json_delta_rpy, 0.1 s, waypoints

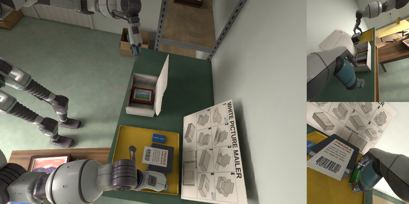R 862 -382 879, 1 1 -100, 100 -7 1, 57, tips 21 17 153, 30 93 154, 6 94 154. L 646 256 1007, 4 -8 -100, -49 87 -9, 33, tips 22 -21 153, 22 -94 154, 8 -54 92. Base. Camera 776 -448 1692, 3 51 -86, 98 14 12

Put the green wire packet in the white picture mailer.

{"right": {"position": {"x": -0.3, "y": 0.0, "z": 3.3}, "rotation": {"roll": 0.3, "pitch": 0.8, "yaw": 0.1}, "grip": 0.29, "thumb": {"thumb_x": 0.1, "thumb_y": 9.0, "thumb_z": -1.1}, "index": {"index_x": 0.0, "index_y": -7.6, "index_z": -0.9}, "middle": {"middle_x": 0.0, "middle_y": -5.0, "middle_z": -0.2}}, "left": {"position": {"x": 0.6, "y": -0.6, "z": -0.3}, "rotation": {"roll": -0.2, "pitch": 0.3, "yaw": 0.5}, "thumb": {"thumb_x": -0.9, "thumb_y": 0.3, "thumb_z": 0.0}, "index": {"index_x": -0.1, "index_y": 0.2, "index_z": 0.0}, "middle": {"middle_x": 0.0, "middle_y": 0.0, "middle_z": 0.1}}, "base": {"forward": 0.2, "left": -0.6, "turn_left": 0.0}}
